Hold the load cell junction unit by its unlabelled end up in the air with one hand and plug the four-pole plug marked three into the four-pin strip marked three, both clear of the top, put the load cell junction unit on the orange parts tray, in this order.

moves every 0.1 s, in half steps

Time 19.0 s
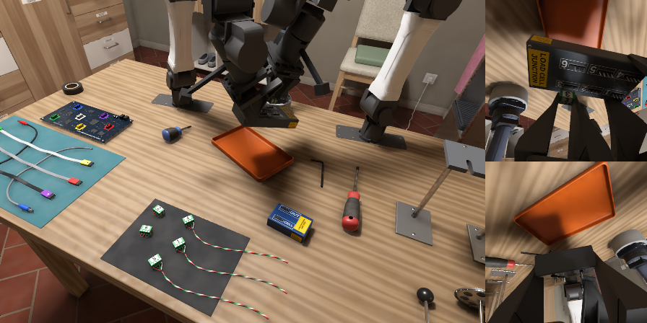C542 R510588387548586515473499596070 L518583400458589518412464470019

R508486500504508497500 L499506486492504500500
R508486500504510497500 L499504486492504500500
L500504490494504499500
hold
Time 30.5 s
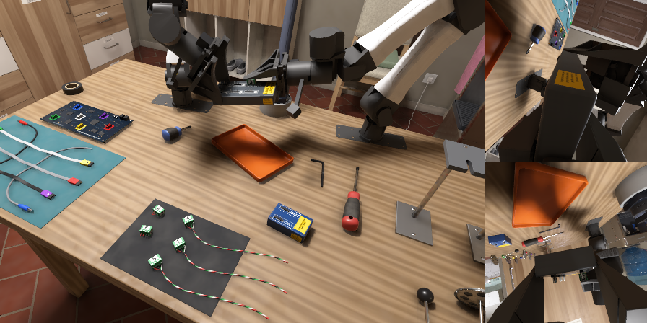C542 R497583404583552481529487595070 L505574408404515523485401501039

hold
hold
hold
hold
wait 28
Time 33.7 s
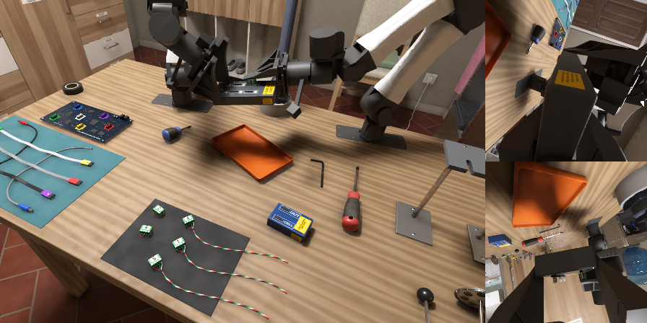C542 R497583404583552481529487595070 L505574408404515523485401501040

hold
hold
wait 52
L496488501503498504535
hold
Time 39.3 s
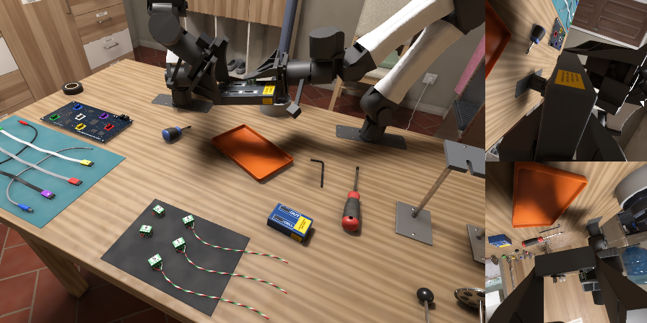C542 R497583405583552481529487595070 L505574408404515522485401501049

hold
hold
R515474495
R513476495490494490500 L506492499500500502500
R511478494490496490500 L518498496500502500500
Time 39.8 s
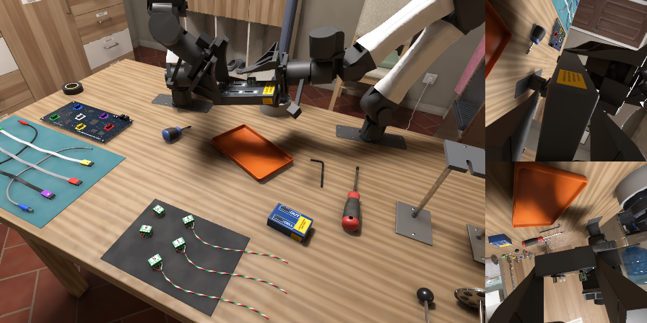C542 R497583405583552482529487595070 L505574408404515522485401500075

R509478494490496492500 L536498495498502500500
L553500489498500498500
L564502483497500496500
L565500480
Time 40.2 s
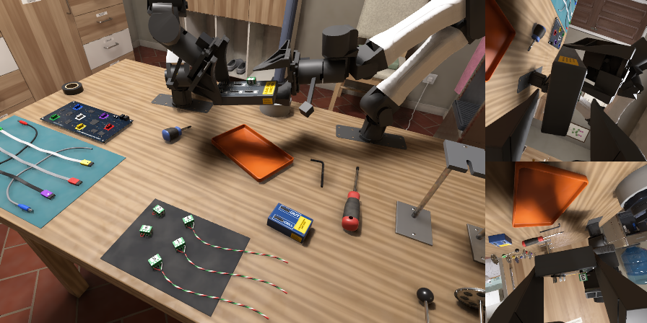C542 R497583404583552481529487595070 L513571406403514522486401501075

R510480498 L567494480497502496500
R510484498493496493500 L568486482496502499500
R514498497496502501500 L565484480494502499500
R515516495500510508500 L557484480
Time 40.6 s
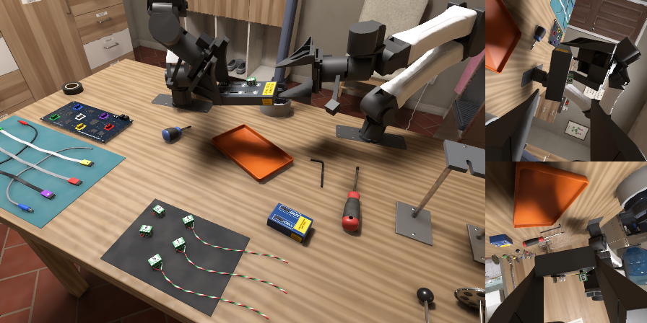C542 R497584404582553481531487594070 L526568402403514522487401503075

R519532492503516514500 L546480484496502499500
R520538486501522516500 L537470490
R524534479497528515500 L532468495495502503500
R527526474494530509500 L528474496495500503500
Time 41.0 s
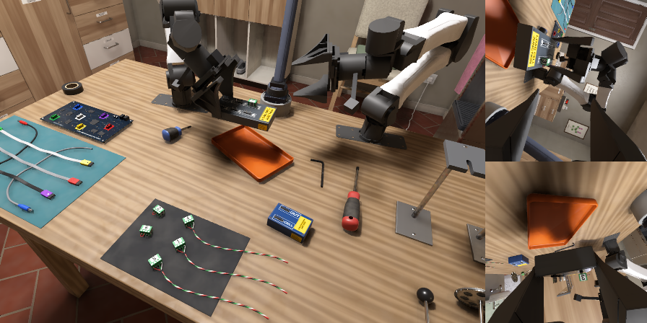C542 R498594404569567473547487587070 L533565400404516522485401504075

R531516471490532502500 L526480499
R535508470487534497500 L523484501
R539506473484536493500 L519486502
R542504475483536489500 L515488503
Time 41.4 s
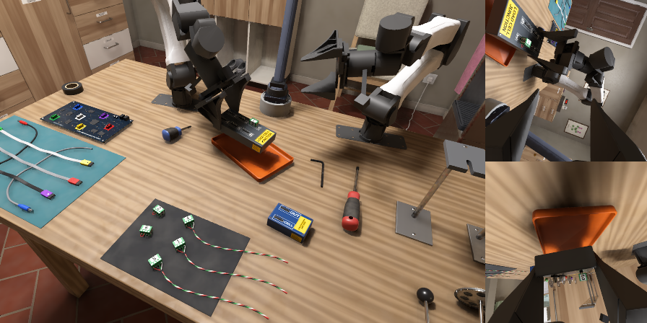C542 R501600401557571459565491576070 L537564400404516521485401505075

R538502478483530485500 L511488502
R536496478482524483500 L507490503
R530494479485514485500
R527492482487506488500
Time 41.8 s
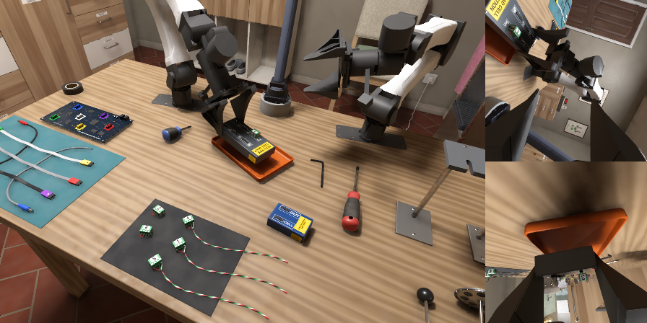C542 R504606401548569446579493561070 L538564400404516521485401505075

R523488481
R521482481490500490500
hold
hold
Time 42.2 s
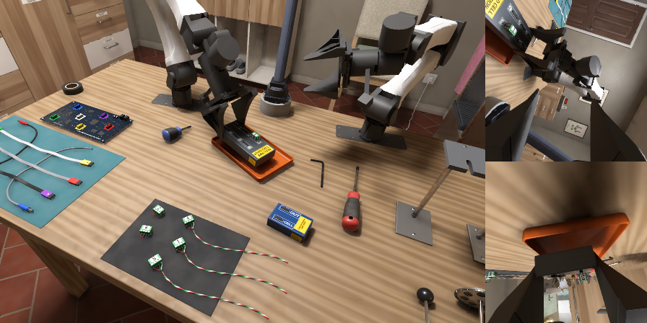C542 R504608401548569446579493561070 L538563400404516521485401505075

R529482482489502488500
R535488481489506486500
R541496481489508484500
R543502481487508484500
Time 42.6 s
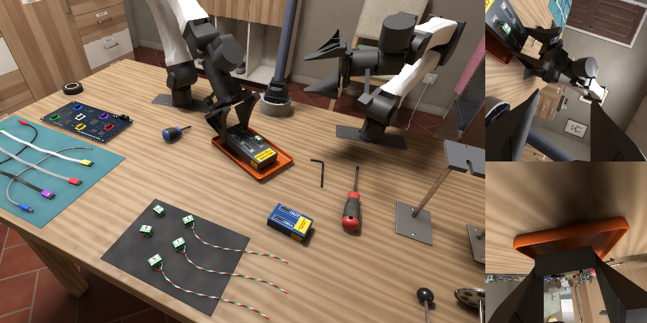C542 R507611401547568444581492558070 L538563400404516521485401505075

R539506482487506484500
R529506484489502488500
R513516493495500495500
R499524504500500502500
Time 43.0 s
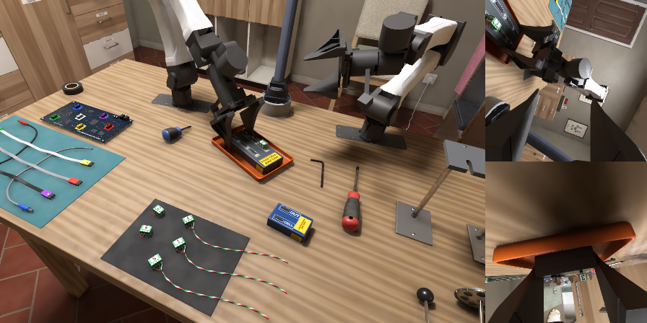C542 R511614399549564441581490557070 L538563400404516521485401505075

R494524509503500504500
hold
hold
R495514507503500504500
R501506504500500502510
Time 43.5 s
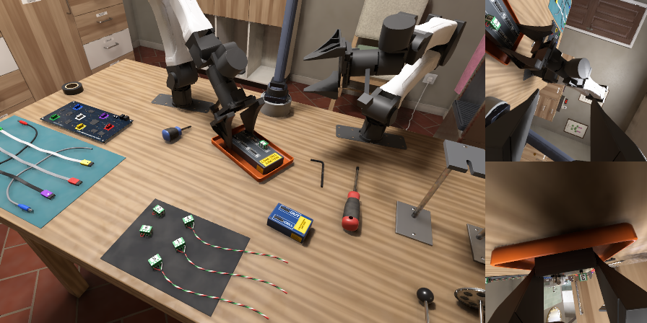C542 R511614399550564441581489557070 L538563400404516521485401505075

R503506504500500500500
hold
R500506502
R500504502
R500494502
R501480504500500500500
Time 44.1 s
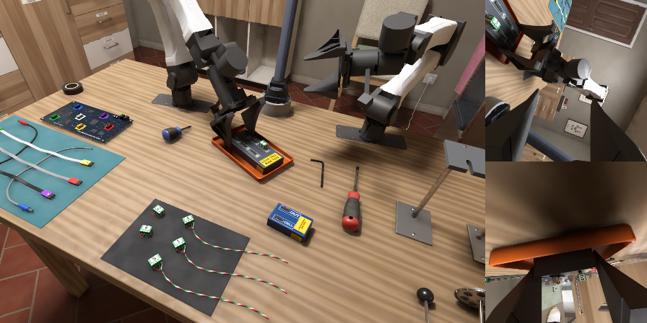C542 R511614400550564441581489557075 L538563400404516521485401505075

R501456504
R499430506497500496500
R496416511
R488418521
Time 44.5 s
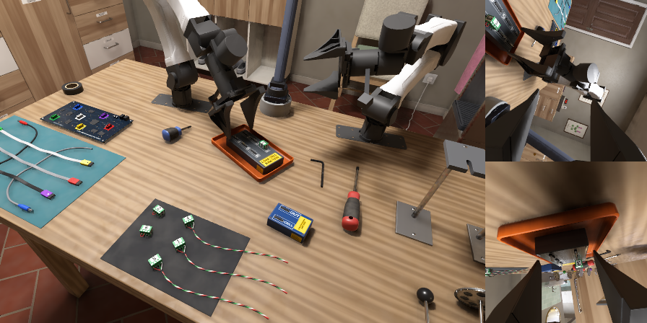C542 R510605401550564441581489558075 L538563400404516521485401505075

R481432526
R477444525
R480460521
R486472513
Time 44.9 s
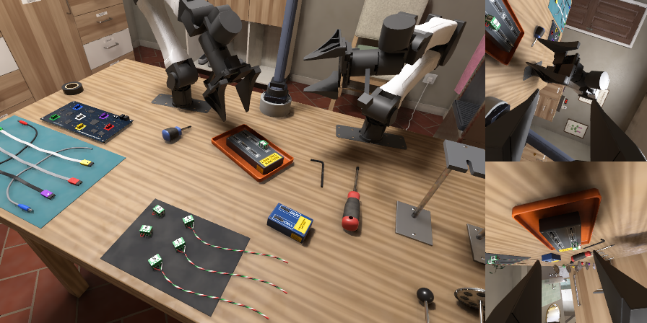C542 R507596405550564441581489558075 L538563400404516521485401505075

hold
hold
hold
hold
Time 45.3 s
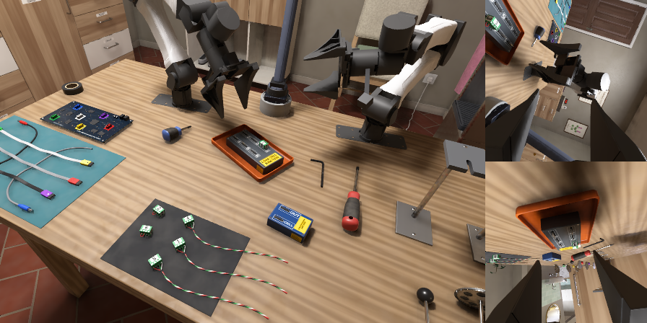C542 R505595407550564441581489558075 L538563400404516521485401505075

hold
hold
hold
hold
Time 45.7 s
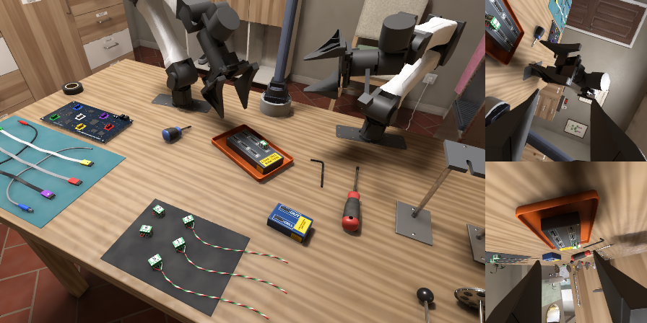C542 R505595407550564441581489558075 L538563400404516521485401505075

hold
